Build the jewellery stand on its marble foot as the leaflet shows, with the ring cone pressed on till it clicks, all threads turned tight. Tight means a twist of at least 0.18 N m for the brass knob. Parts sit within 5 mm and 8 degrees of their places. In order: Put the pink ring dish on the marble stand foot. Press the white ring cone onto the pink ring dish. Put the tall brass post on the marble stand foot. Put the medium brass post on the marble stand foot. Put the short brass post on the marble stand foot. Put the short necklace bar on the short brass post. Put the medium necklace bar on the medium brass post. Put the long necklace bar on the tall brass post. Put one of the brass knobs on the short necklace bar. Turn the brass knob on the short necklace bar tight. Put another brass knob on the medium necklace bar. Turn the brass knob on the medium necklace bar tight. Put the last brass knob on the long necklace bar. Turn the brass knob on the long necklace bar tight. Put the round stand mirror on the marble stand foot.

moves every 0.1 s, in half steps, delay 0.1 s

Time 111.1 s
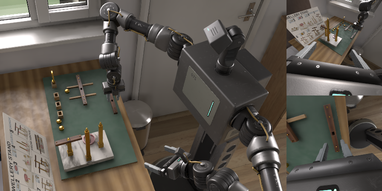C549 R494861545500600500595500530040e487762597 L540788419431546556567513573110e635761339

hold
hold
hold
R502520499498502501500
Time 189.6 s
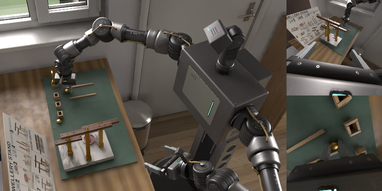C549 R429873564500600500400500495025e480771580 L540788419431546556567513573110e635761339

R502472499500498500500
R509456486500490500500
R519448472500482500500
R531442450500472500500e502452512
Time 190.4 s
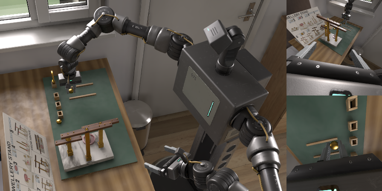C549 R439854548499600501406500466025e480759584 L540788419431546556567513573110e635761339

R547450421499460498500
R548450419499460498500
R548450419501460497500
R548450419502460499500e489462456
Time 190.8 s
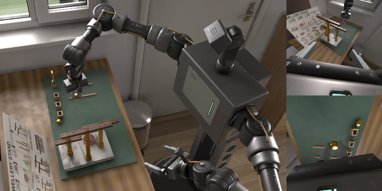C549 R449844532500600500420500440025e479753580 L540788419431546556567513573110e635761339

R548452419500460500500e490450446
R549452420499462498500e493448447
R549450420499460498500e495454442
R548452423499460498500e496458441
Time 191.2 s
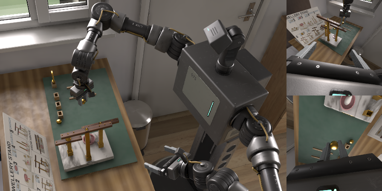C549 R459833515500600500440500420025e477743570 L540788419431546556567513573110e635761339

R549452420499460498500e502446434
R549450420500462500500e506444429
R549450420500460500500e508452428
R549452420500460500500
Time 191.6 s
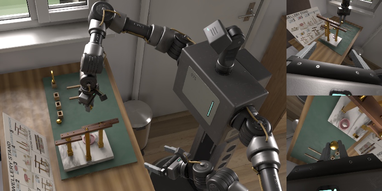C549 R469823498500600500466500406025e477733556 L540788419431546556567513573110e635761339

R547454421499462498500
R544458425499462498500
R540466430499462498500
R534482444500468500500
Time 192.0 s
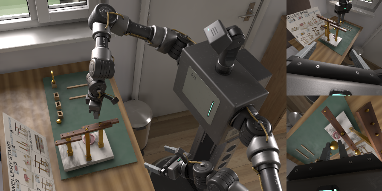C549 R479814482500600500494500400025e480725541 L540788419431546556567513573110e635761339

R524500463500478500500
R511510483
R502510495
R498506501
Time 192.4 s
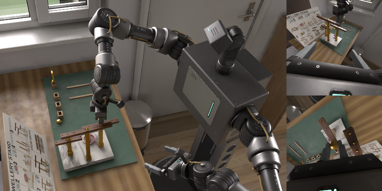C549 R483814475500600501508501400025e481723533 L540788418431546556567513573110e635761339

hold
hold
R500500500500498500500
hold
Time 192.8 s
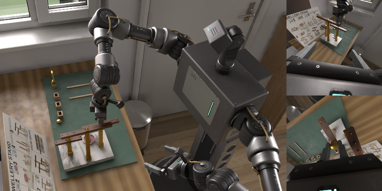C549 R483814475500600500508500400025e481724533 L540788419431546556567513573110e635761339

R501500502500500500500
R501500502
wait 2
R498502501
R497504504
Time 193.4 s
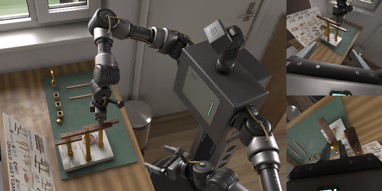C549 R483814475500600500508500400025e481724533 L540788419431546556567513573110e635761339

R497506504
R499506503
R500510500
R502512499
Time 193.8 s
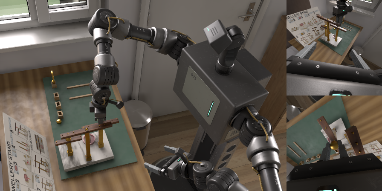C549 R483816475500600500508500400025e481725533 L540788419431546556567513573110e635761339

hold
hold
hold
R498498501
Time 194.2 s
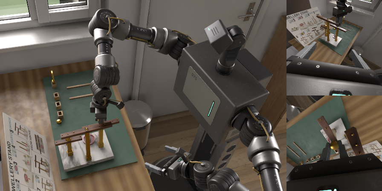C549 R483816475500600500508500400025e480725533 L540788419431546556567513573110e635761339

R499488503
R500486500
hold
hold
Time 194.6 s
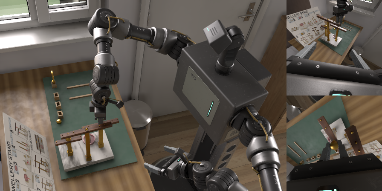C549 R483814475501600500508500400025e481724533 L540788419431546556567513573110e635761339

hold
hold
hold
hold
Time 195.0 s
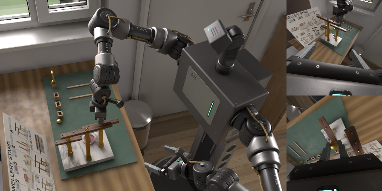C549 R483814475500600500508500400025e481724533 L540788419431546556567513573110e635761339

R500502500
R500506500
R500508500
R500508500
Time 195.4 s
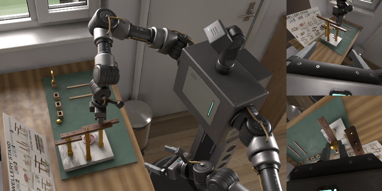C549 R483815475500600500508500400025e481725533 L540788419431546556567513573110e635761339

R500510500
R501512502
hold
hold
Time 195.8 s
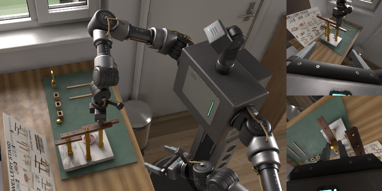C549 R483817475501600500508500400025e480726533 L540788419431546556567513573110e635761339

hold
R500504500
R500506500498508501500
R500504500500546500500
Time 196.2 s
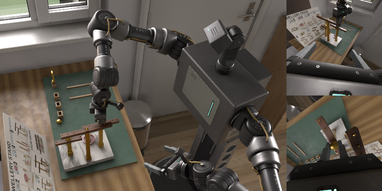C549 R483818475500600500507500400025e480726533 L540788419431546556567513573110e635761339

R500504500500586500500e496508502
R500504500500606500500
R500504500500612500500e502498499
R498504501500614500500
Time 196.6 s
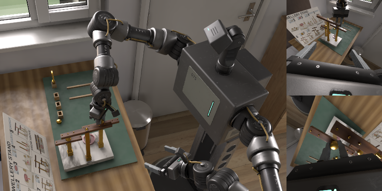C549 R483818475500600500449500414025e479728533 L540788419431546556567513573110e635761339

R501504502500614500500e498504501
R501504502500614500500
R500504500500614500500e501498497
R498504501502612499500e503494496
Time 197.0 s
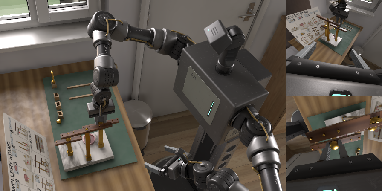C549 R483818475500600500402500478025e479728533 L540788419431546556567513573110e635761339

R501504502502614499500
R501504502500614500500e498506501
R501504502500612500500e504492498
R501504502499612498500
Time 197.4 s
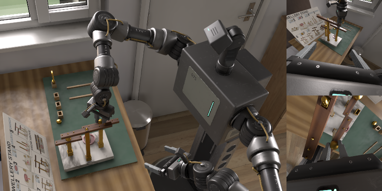C549 R483818475500600500417500556025e479728533 L540788419431546556567513573110e635761339

R500504500500614500500
R500504500502612499500e499502498
R500504500501614497500e504490498
R501504502499612498500
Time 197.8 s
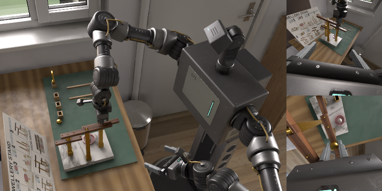C549 R483818475500600500484500599025e480728533 L540788419431546556567513573110e635761339

R501504502500612500500
R500504500500612500500e499502498
R500504500501614497500e503492496
R500502500499612498500
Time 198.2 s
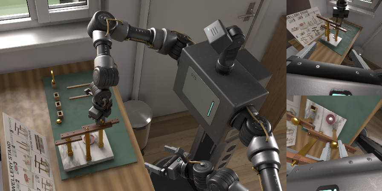C549 R483818475500600500561500579025e479728533 L540788419431546556567513573110e635761339

R500502500500612500500
R501502502502614499500e503496496
R501502502502614499500e505488497
R501502502500614500500
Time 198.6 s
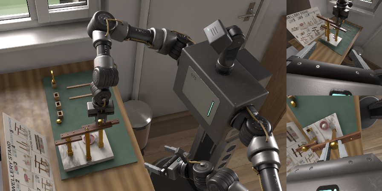C549 R483818475500600500600500510025e479728533 L540788419431546556567513573110e635761339

R500502500500612500500
R498502501499612498500e496510502
R498502501499604498500e504490498
R501502502500566500500
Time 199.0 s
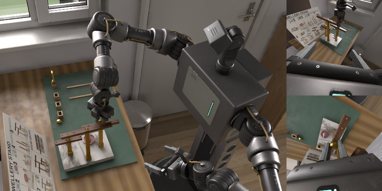C549 R483818475500600500576500435025e479729533 L540788419431546556567513573110e635761339

R503502501500526500500
R500502500
hold
R500502500500500500510
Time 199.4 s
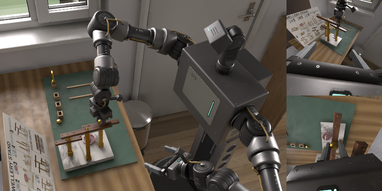C549 R483818475500600500561500421024e480728533 L540788419431546556567513573110e635761339

R500502500500500500508
hold
hold
R500500500500498500500
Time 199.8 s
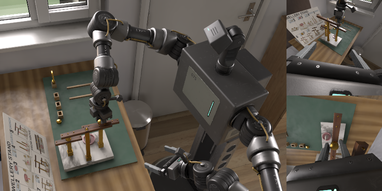C549 R483818475500600500561500421032e480728533 L540788419431546556567513573110e635761339

R500498500500494500500
R500496500500484500500
R500498500500450500500
R500500500500414500500e505486497
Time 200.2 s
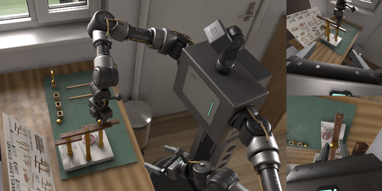C549 R483818475500600500568500427032e480727533 L540788419431546556567513573110e635761339

R500500500500394500500
R500498500500390500500
R501498502500390500500e508482498
R499500503500390500500
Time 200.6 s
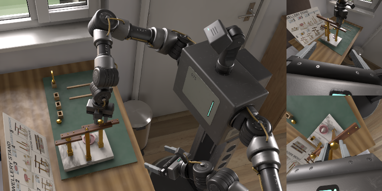C549 R483818475500600500600500494032e481725532 L540788419431546556567513573110e635761339

R500500500500388500500
R500500500498388501500e509482495
R500500500498390501500
R500500500500390500500
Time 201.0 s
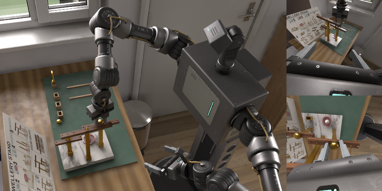C549 R483818475500600500573500568032e482721531 L540788419431546556567513573110e635761339

R500500500500388500500e510484493
R500500500500388500500
R501498502500388500500e502496499
R501498502500390500500
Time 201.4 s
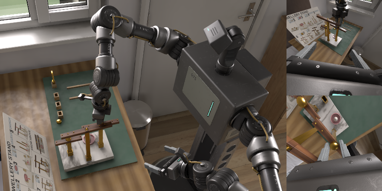C549 R483818475500600500501500600032e484718530 L540788419431546556567513573110e635761339

R500500500498388501500
R500500500498390501500e497504504
R500500500500390500500
R500500500500390500500
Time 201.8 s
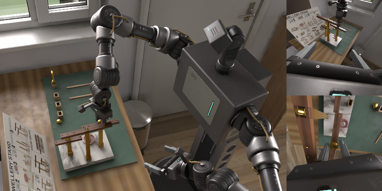C549 R483818475500600500428500570032e484718530 L540788419431546556567513573110e635761339

R500500500500388500500e502500499
R501500502500388500500e496508505
R500500500500388500500
R500500500500388500500
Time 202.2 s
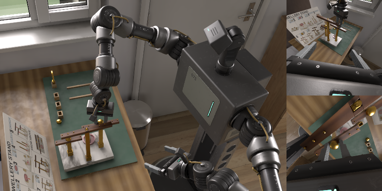C549 R483818475500600500400500496032e484719530 L540788419431546556567513573110e635761339

R500500500500390500500e498502501
R500500500500390500500
R500500500500388500500
R500500500500388500500e499502503
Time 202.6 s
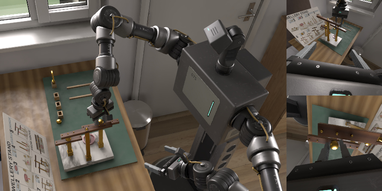C549 R483818475500600500434500425032e484718530 L540788419431546556567513573110e635761339

R501500502500390500500
R501500502500394500500
R500498500500430500500
R500500500500472500500
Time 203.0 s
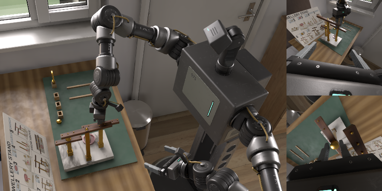C549 R483818475500600500505500400032e485718530 L540788419431546556567513573110e635761339

hold
R500500500500500500482
hold
hold
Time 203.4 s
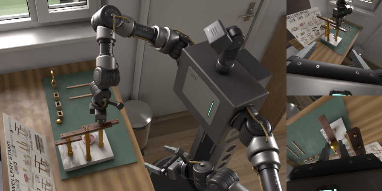C549 R483818475500600500511500401025e485717530 L540788419431546556567513573110e635761339

hold
R500500500500506500500
R500500500500542500500
R500500500500584500500
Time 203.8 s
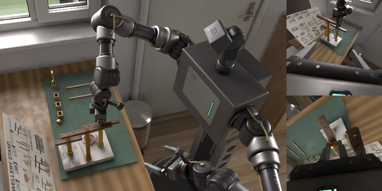C549 R483818475500600500506500400024e485717530 L540788419431546556567513573110e635761339

R500500500499606498500
R501500502500610500500
R501500502500612500500e492512506
R500500500500614500500
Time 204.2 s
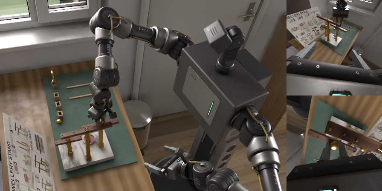C549 R483818475500600500436500423024e483721531 L540788419431546556567513573110e635761339

R500500500500612500500
R500500500500610500500
R500498500500612500500
R500498500500612500500e496510505
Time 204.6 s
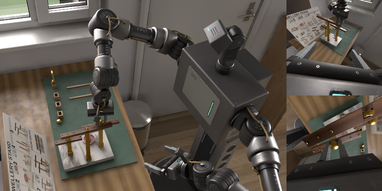C549 R483818475500600500400500494024e481724532 L540788419431546556567513573110e635761339

R501500502500614500500
R501500502500612500500
R500500500500612500500
R500498500502612499500e497506499
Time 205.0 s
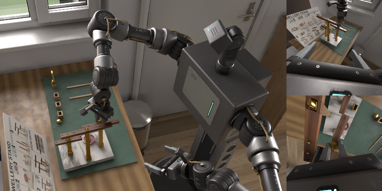C549 R483818475500600499428501569024e480727533 L540788419431546556567513573110e635761339

R500498500502610499500e504488495
R500498500502612499500
R501498502501612502500e500502500
R501498502501614502500e502498499
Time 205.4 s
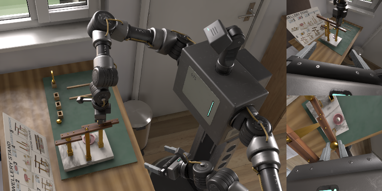C549 R483818475500600500501500600024e479728533 L540788419431546556567513573110e635761339

R501498502502612499500e504490495
R500498500502612499500
R501498502502612499500e497506499
R501500502500612500500e502496499
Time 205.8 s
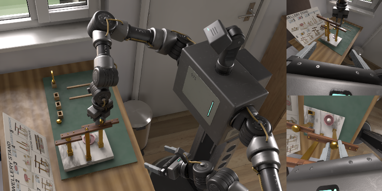C549 R483818475500600500574500568024e480728533 L540788419431546556567513573110e635761339

R501500502500612500500e504490498
R501498502502612499500
R500498500502614499500
R500500500500612500500e502496499
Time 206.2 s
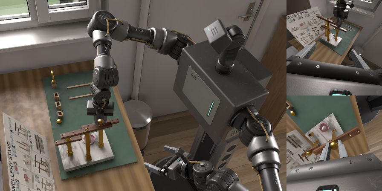C549 R483818475500600500600500492024e480727533 L540788419431546556567513573110e635761339

R500500500500612500500e504488500
R501498502500608500500
R501498502500572500500
R500498500
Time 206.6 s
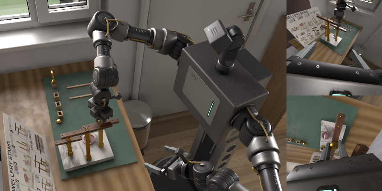C549 R483818475500600500566500425024e479728533 L540788419431546556567513573110e635761339

hold
R500498500500500500500
R500498500500500500510
R500498500500500500508
hold
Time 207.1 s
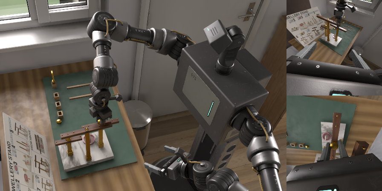C549 R483818475500600500562500421024e479728533 L540788419431546556567513573110e635761339

hold
hold
R503500501500496500500
R503500501500486500500
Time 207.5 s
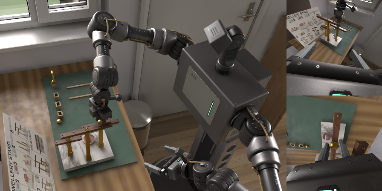C549 R483818475500600500562500422032e479728533 L540788419431546556567513573110e635761339

R500500500500450500500e504490498
R500500500500414500500
R500500500498394501500
R500500500498390501500e508484498
